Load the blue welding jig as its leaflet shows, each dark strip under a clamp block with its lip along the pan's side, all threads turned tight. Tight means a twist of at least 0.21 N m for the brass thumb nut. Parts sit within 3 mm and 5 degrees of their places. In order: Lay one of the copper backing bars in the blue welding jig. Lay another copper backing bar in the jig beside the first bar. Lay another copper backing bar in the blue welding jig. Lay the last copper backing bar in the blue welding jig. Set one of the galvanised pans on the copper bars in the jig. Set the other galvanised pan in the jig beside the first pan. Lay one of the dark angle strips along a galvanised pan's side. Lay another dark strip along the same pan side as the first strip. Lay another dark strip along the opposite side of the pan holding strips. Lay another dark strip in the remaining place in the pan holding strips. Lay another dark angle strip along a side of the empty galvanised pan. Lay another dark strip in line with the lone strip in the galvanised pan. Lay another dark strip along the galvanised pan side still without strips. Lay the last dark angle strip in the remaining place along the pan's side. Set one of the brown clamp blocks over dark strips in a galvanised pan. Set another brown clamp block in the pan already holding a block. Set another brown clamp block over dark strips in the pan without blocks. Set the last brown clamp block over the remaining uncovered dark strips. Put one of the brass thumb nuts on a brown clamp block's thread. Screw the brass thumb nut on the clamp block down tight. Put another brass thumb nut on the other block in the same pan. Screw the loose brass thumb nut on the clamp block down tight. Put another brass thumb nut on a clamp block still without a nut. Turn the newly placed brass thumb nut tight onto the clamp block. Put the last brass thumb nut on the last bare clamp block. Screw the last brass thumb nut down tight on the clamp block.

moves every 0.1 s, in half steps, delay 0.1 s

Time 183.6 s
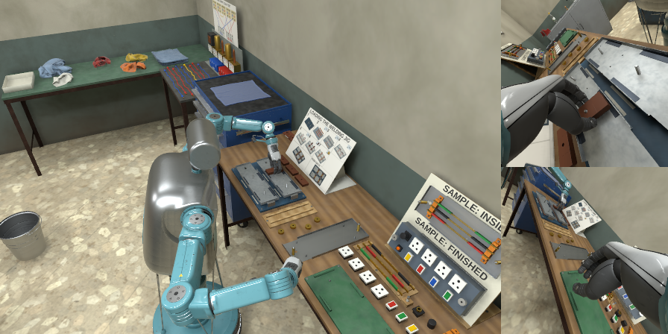C535 R523753444512597523542474587022t515529624i522565625m504565625e441729406 L519790649500600500462500593029t514475624i521430625m505430625e443732675

hold
L500502500t503472490i499519494m500511496
Lt501490498i500506499m500504499
Lt500501500i500499500m500499500
Lt500501500i500499500
Lt500501500i500498500m500498500
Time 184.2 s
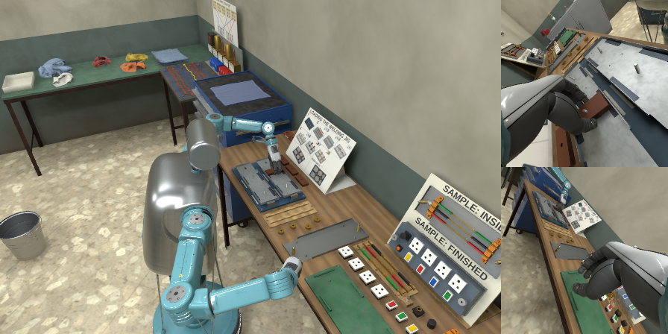C535 R523753444512597523542474587022t515529624i522565625m504565625e441729406 L519790649500600500462500593034t514477624i521429625m504428625e443732675

Lt500501500i500498500m500498500
Lt500506500i500495500m500494500
Lt501510500i500492500m500492500
Lt501510500i500494500m500495500
Lt501508500i500498500m500497500
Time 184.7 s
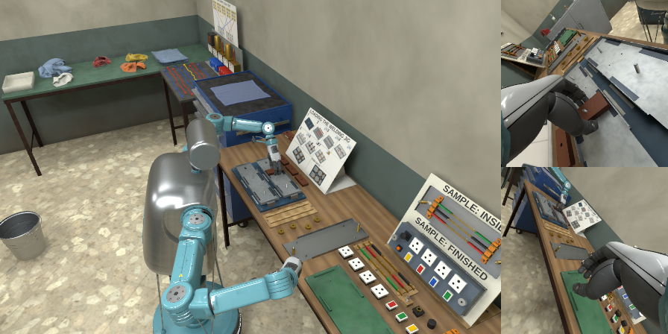C535 R523753444512597523542474587022t515529624i522565625m504565625e441729406 L518790649500600500462500593047t515484624i521422625m504421625e443732675

L502496500t500501500i500501500
L506476497498494500500t500498500
L515456495500480500500t500497500m500501500
L538456487500448500500t500498500
